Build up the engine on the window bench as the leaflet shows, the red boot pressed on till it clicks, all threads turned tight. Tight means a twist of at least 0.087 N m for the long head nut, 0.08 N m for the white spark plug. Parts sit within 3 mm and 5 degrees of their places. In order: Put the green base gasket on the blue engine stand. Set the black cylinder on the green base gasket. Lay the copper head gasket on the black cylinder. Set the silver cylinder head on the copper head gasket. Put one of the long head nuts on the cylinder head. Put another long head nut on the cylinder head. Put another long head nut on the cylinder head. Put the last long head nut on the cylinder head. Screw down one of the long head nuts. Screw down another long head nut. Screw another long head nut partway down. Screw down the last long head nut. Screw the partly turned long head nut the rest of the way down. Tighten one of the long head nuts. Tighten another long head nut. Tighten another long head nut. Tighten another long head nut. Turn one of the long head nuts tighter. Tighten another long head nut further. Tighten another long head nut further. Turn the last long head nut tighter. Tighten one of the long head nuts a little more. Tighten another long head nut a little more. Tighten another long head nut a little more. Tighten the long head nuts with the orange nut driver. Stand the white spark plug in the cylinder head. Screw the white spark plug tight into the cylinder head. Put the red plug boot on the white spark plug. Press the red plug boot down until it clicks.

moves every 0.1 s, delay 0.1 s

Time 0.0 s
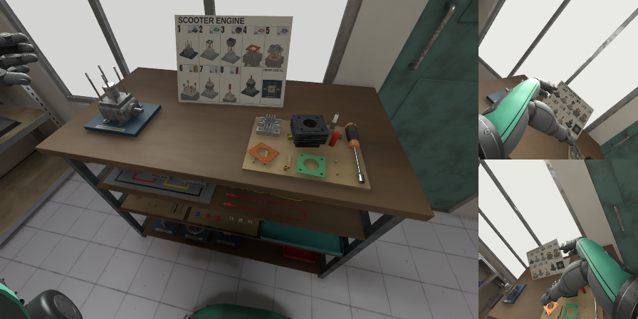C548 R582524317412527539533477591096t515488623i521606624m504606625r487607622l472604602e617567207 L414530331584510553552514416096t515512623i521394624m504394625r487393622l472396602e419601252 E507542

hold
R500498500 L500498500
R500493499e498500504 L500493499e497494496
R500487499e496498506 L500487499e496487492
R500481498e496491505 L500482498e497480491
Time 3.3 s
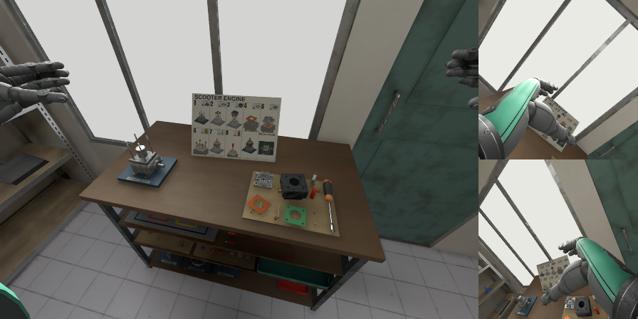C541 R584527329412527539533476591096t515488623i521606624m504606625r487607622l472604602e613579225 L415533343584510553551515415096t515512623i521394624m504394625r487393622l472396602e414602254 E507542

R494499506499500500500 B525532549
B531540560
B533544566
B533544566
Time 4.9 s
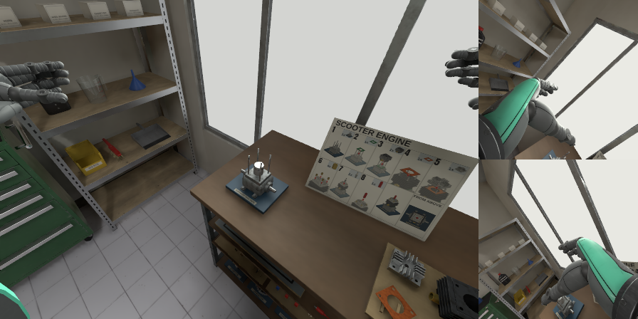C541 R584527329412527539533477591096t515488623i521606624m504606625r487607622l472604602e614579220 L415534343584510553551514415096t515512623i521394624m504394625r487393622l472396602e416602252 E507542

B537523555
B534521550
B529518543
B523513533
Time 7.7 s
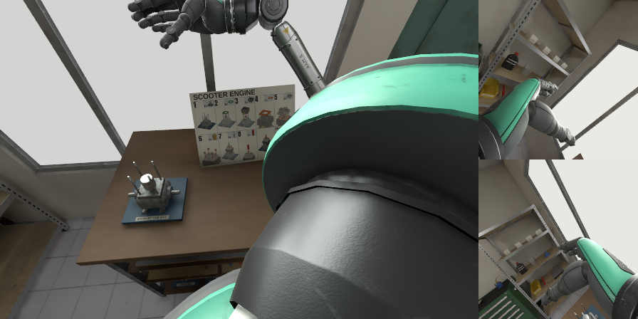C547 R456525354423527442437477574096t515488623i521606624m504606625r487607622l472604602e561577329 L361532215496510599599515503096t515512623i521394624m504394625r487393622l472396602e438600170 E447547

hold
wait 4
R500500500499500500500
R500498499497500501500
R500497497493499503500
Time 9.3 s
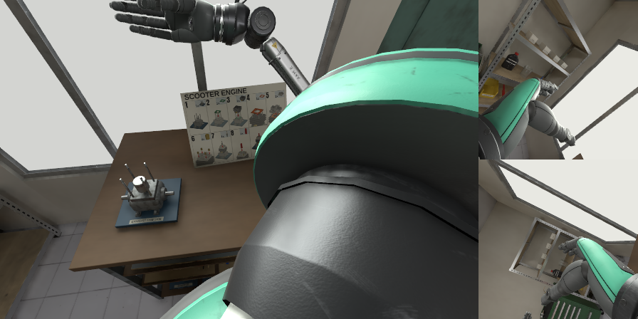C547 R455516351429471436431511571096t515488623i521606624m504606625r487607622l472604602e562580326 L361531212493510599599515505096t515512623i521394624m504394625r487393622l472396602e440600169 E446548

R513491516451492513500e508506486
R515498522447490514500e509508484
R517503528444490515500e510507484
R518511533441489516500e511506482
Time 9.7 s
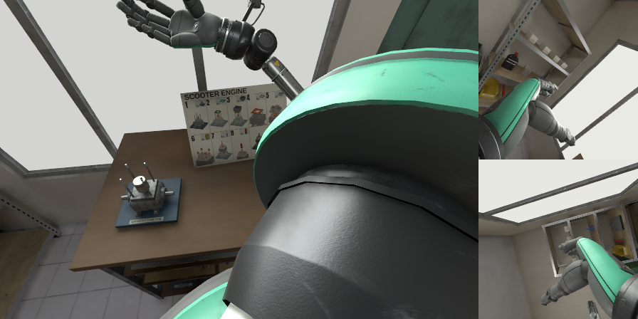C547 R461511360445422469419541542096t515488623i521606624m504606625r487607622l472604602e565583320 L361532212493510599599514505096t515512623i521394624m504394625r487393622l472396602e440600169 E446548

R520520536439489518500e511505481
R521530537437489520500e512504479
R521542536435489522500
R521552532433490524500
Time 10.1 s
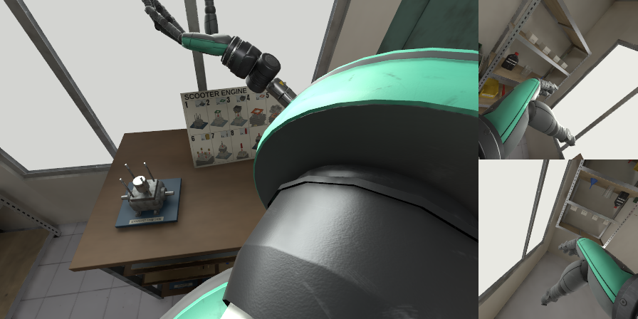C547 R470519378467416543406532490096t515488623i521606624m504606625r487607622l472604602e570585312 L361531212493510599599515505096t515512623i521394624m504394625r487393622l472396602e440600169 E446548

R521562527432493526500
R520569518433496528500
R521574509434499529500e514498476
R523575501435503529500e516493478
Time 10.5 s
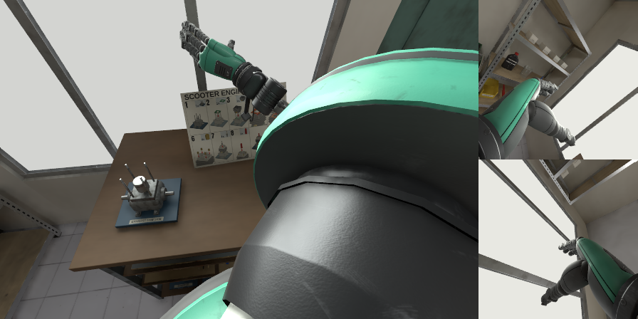C547 R480548392480483596407473476096t515488623i521606624m504606625r487607622l472604602e576586301 L361532212493510599599515505096t515512623i521394624m504394625r487393622l472396602e440600169 E446548

R530573496437510529500e514494476
R539570494442518528500e510497474
R553564495448528526500e507499472
R569557497455537523500e504500471
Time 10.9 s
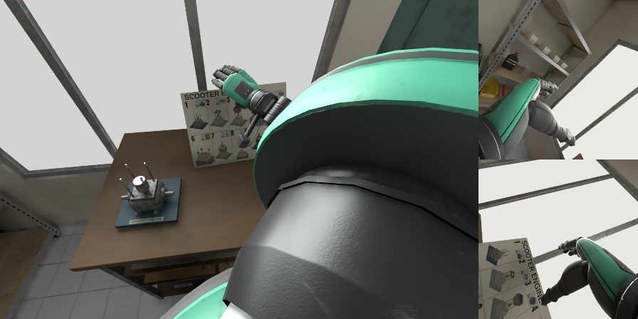C547 R493584390483562577429438535096t515488623i521606624m504606625r487607622l472604602e582584291 L361531212493510599599515505096t515512623i521394624m504394625r487393622l472396602e440600169 E446548

R583549496462544519500e502501471
R590542491469549515500e499502471
R590536483475550513500e497502472
R586530475480550511500e496501474
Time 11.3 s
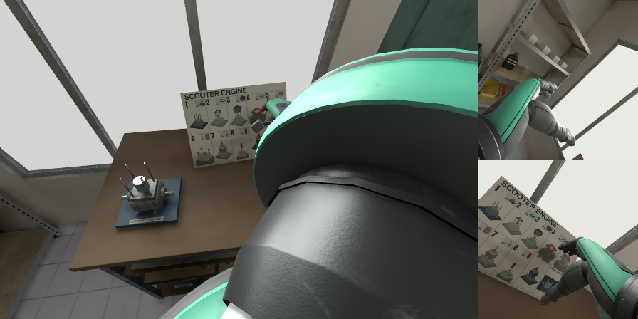C547 R527607385495593535489464593096t515488623i521606624m504606625r487607622l472604602e583584278 L361531212493510599599515505096t515512623i521394624m504394625r487393622l472396602e440600169 E446548

R581526467483549509500e496501476
R573521462487547507500e496500478
R565516459490544505500e496499480
R557511458492541503500e496498482
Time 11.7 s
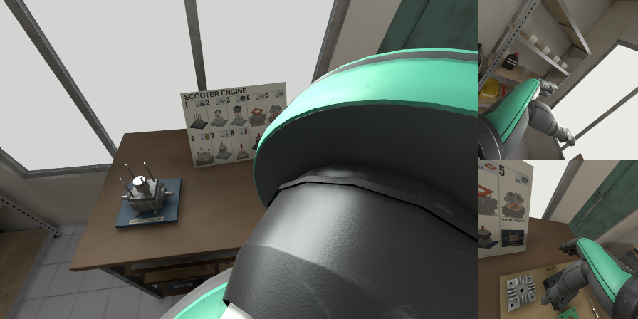C547 R562619371496599512559492580096t515488623i521606624m504606625r487607622l472604602e581584266 L361531212493510599599515505096t515512623i521394624m504394625r487393622l472396602e440600169 E446548

R549508459493537501500e496498485
R540505462495532500500e497498487
R532503466496527499500e497498489
R526502471496523499500e498499492
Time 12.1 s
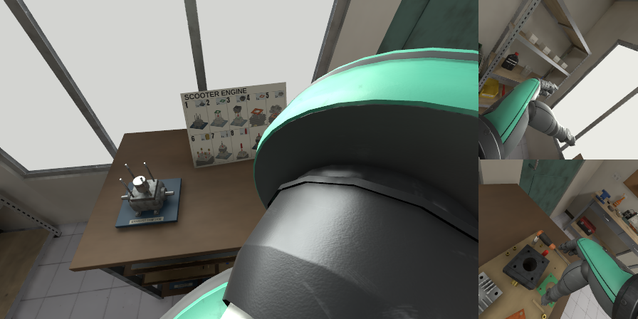C547 R583623353497600504593501537096t515488623i521606624m504606625r487607622l472604602e579583258 L361531212493510599599515505096t515512623i521394624m504394625r487393622l472396602e440600169 E446548

R519500478497518498500e498500494
R513500485498512498500e499500496
R507500491499506499500e500499497
hold
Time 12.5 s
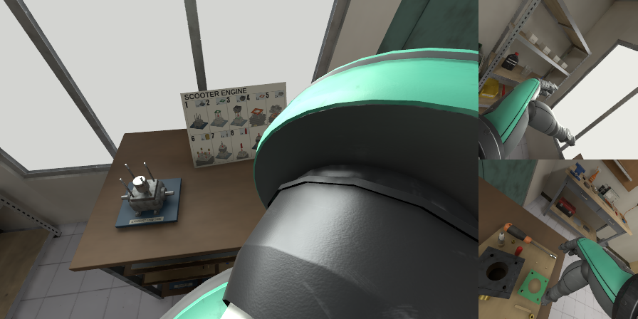C547 R592623342500600500600500510096t515488623i521606624m504606625r487607622l472604602e578582255 L361531212493510599599515505096t515512623i521394624m504394625r487393622l472396602e440600169 E446548

hold
R500499501500500500500
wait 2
Ri499500500m500495500r500499500
Ri497500500m500471496r500482501l500494503
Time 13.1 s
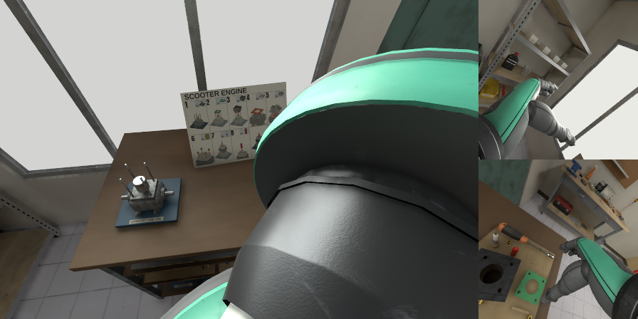C547 R593623341500600500600500508096t515488623i521606624m504606625r487607622l472604602e578582254 L361531212493510599599515505096t515512623i521394624m504394625r487393622l472396602e439600169 E446548

Ri495500500m501446477r501452490l503467506
Ri495500500m502446460r502437461l507440489
Rm502467455r502454449l507442460
Rm501489470r501480459l502468455
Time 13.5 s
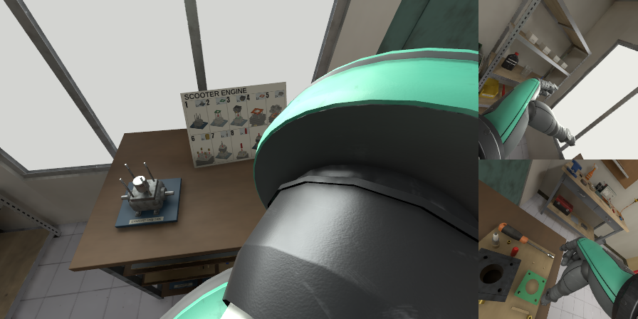C547 R593623341500600500600500508077t515488623i517605624m505555605r488559611l476571608e578582254 L361531212493510599599515505096t515512623i521394624m504394625r487393622l472396602e439600169 E446548

Rl501494468
Rr501500496l500501491
Rr501500498l501500498
Rr501500498l501500498
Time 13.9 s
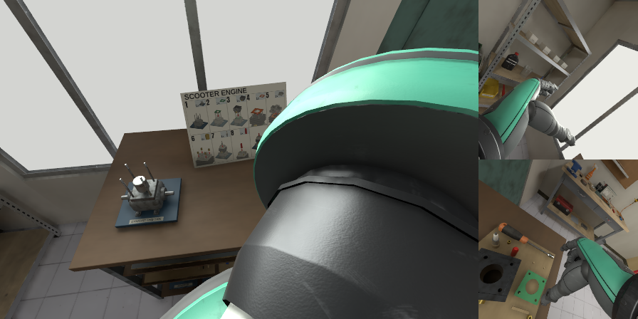C547 R593623341500600500600500508072t515488623i515605624m506544575r490540570l478539562e578582254 L361531212493510599599515505096t515512623i521394624m504394625r487393622l472396602e439600169 E446548

Rr500501496
hold
Rr500500498l500500499
Rr500500499
R500504500t500504501i500490502
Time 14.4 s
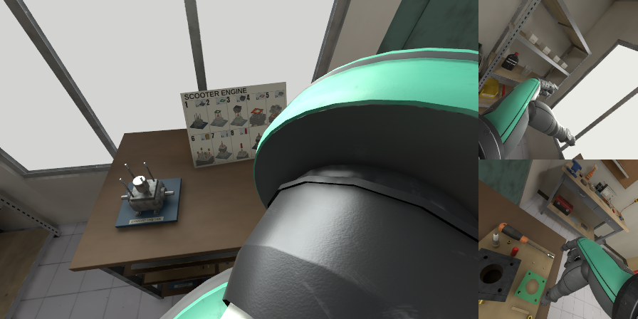C547 R593623341500600500600500508072t515488623i515605624m506544575r490540566l479539560e578582254 L361531212493510599599515505096t515512623i521394624m504394625r487393622l472396602e439600169 E446548

R500514500t500510501i500484501
R500526500t500511501i500484497
R500537500t500512500i500488491
R500543500t500510496i501489484e493506500
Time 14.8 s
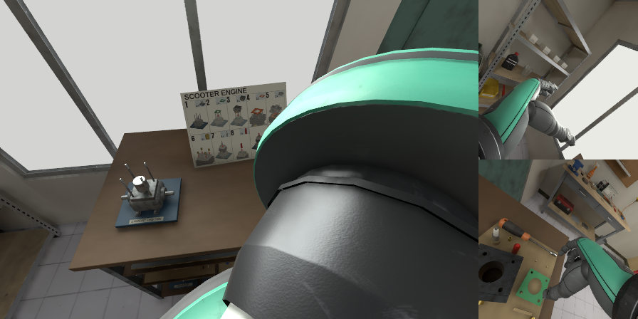C547 R593631341500600500600500508053t515498624i515588623m506544575r490540566l479539560e577583254 L361531212493510599599515505096t515512623i521394624m504394625r487393622l472396602e439600169 E446548

R499541500t500512488i501489486e494506501
R500534500t500512483i501490491e494506502
R500526500t500509486i500495497e495505502
R500516500t501511492i500496499
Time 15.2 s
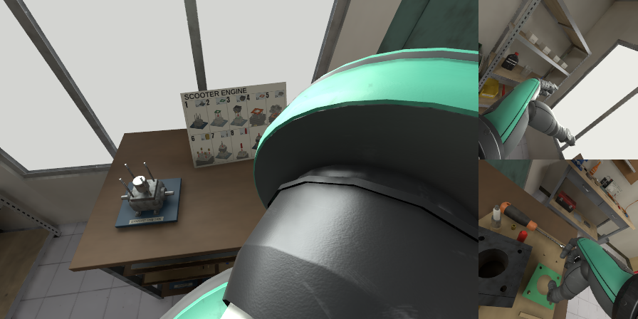C547 R593648341500600500600500508031t516513611i516574608m506544575r490540566l479539560e574586254 L361531212493510599599515505096t515512623i521394624m504394625r487393622l472396602e439600169 E446548

Rt500502500m500500499
R500501499t501512498i502487496m500500497r500500498l500501498
Rt500502499i500498500m500500499r499500500l500501500
Rt501503499l500500501
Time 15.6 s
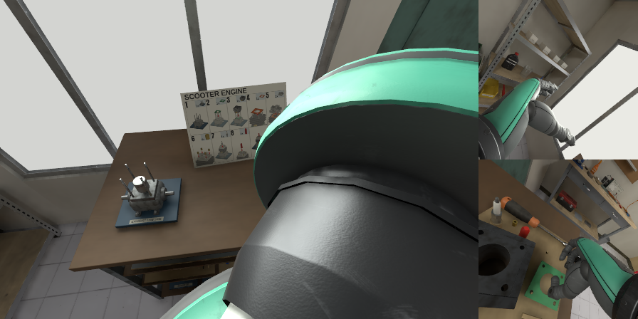C547 R593651341500600500600500508018t516523607i518567606m506544573r490540565l479539559e573587255 L361532212493510599599515505096t515512623i521394624m504394625r487393622l472396602e440600169 E446548

R500500500t500504498i500497500r499500500l500499500
R501503499t500499500i499502501m500500501r500500501l500499500
R501505498t500499500i500502501r501500500
R501505498
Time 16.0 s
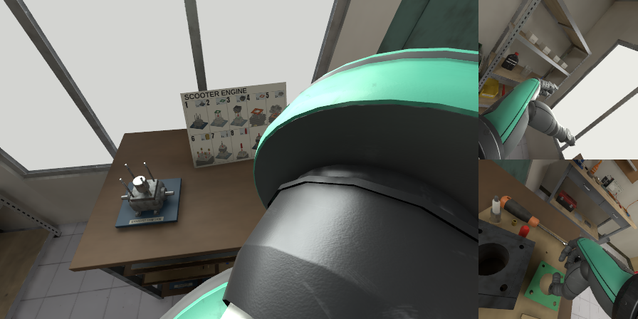C547 R593652341500600500600500508016t516525606i517568607m506544574r490540566l478539559e573587255 L361532212493510599599515505096t515512623i521394624m504394625r487393622l472396602e440600169 E446548

R501504498
R501505498
R501505498
R501505499
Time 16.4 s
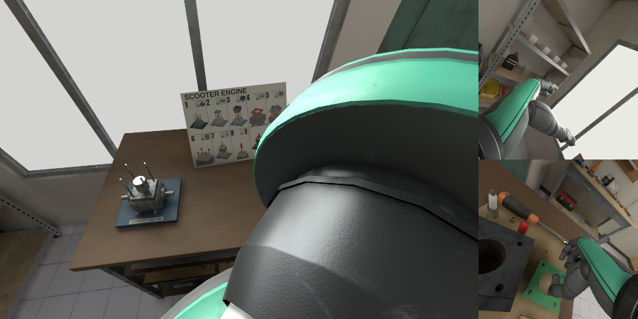C547 R594654340500600500600500508019t517523606i517570608m506544574r490540566l478539559e572587254 L361532212493510599599515505096t515512623i521394624m504394625r487393622l472396602e440600169 E446548

R501505498
R501505498
R501505499
R501505499500501499500
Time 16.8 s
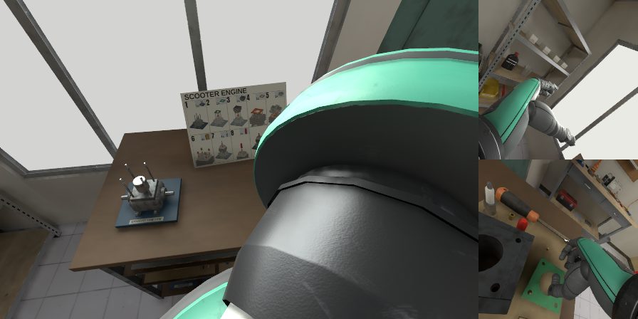C547 R594656339500600500600500508019t517523606i517570608m506544574r490540566l478539559e572588254 L361531212493510599599515505096t515512623i521394624m504394625r487393622l472396602e440600169 E446548

R501505499
R500505499500500500500
R500505499
R500505500
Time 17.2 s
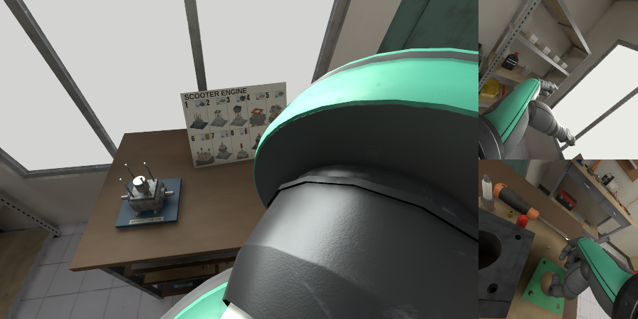C547 R594658339500600500600500507019t517523606i517570608m506544574r490540566l478539559e571588254 L361531212493510599599515505096t515512623i521394624m504394625r487393622l472396602e440600169 E446548

R500505500
R500505500
R500505500
R500504500
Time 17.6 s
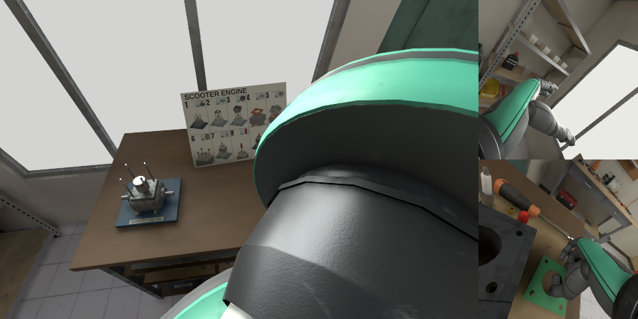C547 R594661339500600500600500507019t517523606i517570608m506544574r490540566l478539559e571589254 L361531212493510599599515505096t515512623i521394624m504394625r487393622l472396602e440600169 E446548

R500500500
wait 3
Ri499500500
hold
hold
Rt501505500i501495500
R500499500
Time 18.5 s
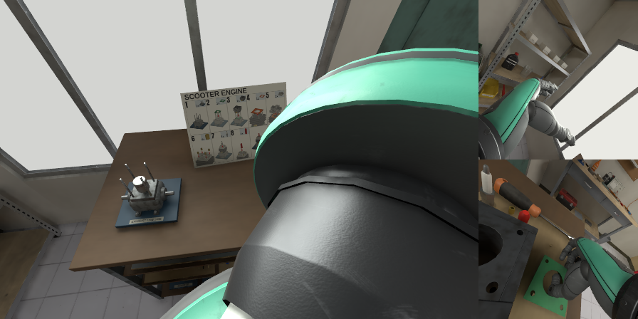C547 R594661339500600500600500507019t517523606i517570608m506544574r490540566l478539559e571589254 L361532212493510599599515505096t515512623i521394624m504394625r487393622l472396602e440600169 E446548

hold
Rt500502500i500495500
Rt500501500i500495500
Rt500502500i500495500
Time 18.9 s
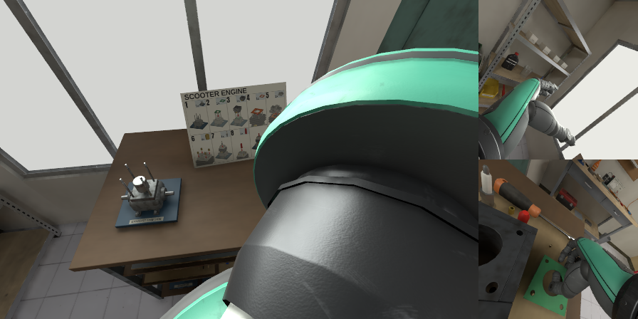C547 R594661339500600500600500507011t517528606i518564608m506544574r490540566l478539559e571589254 L361531212493510599599515505096t515512623i521394624m504394625r487393622l472396602e440600169 E446548

Rt500503500i501495500
R500499500t500504500i501495500
Rt500504500i501495500
Rt500500499i500499499
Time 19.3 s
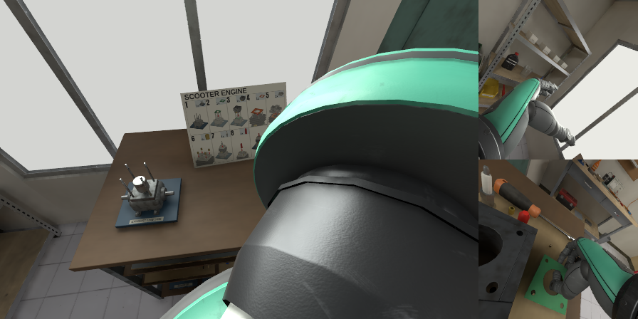C547 R594661339500600500600500507006t517531607i518559608m506544574r490540566l478539559e571589254 L361531212493510599599515505096t515512623i521394624m504394625r487393622l472396602e440600169 E446548

Rt500502498i500497497m500500499r500500499l501501499
Rt501505497i501495496m500500497r500500497l501500497
R500499500
Rt501505498i501494498m500500497r500500497l501500497
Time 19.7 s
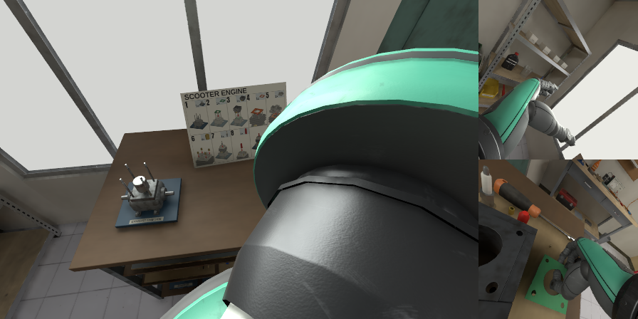C547 R594661339500600500600500507002t518533605i519557606m506544572r491540564l479539558e571589254 L361531212493510599599515505096t515512623i521394624m504394625r487393622l472396602e440600169 E446548

Rt500504499i500496499m500500497r500500497l501500497
Ri500497500m500500497
Rt499499503i499501503m500500504r499500504l499500504
Rt500502503i500498503
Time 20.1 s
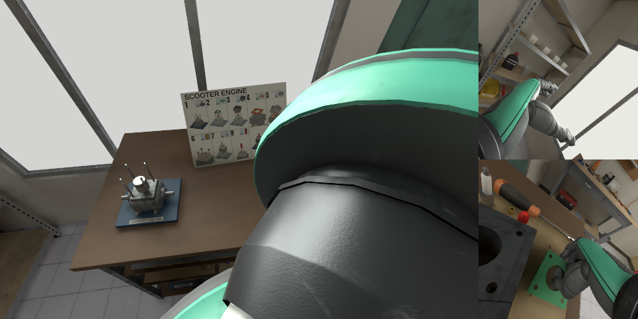C547 R594660339500600500600500507000t518538604i519552605m506544568r491540561l480539555e571589254 L361531212493510599599515505096t515512623i521394624m504394625r487393622l472396602e440600169 E446548

Rt500503502
R500499500t500505500
Rt500505499m500500501
Rt500502498i500497498
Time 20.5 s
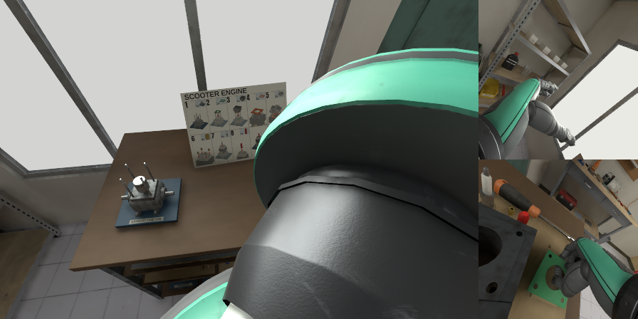C547 R594660339500600500600500507000t518540607i519552609m506543574r490540566l478539560e571589254 L361531212493510599599515505096t515512623i521394624m504394625r487393622l472396602e440600169 E446548

Rt501504497i501494496m500500498r500500497l501500498
Rt501506496i502493495m500500497
Rm500500497l501501497
Rm500500497r500500497l501501497
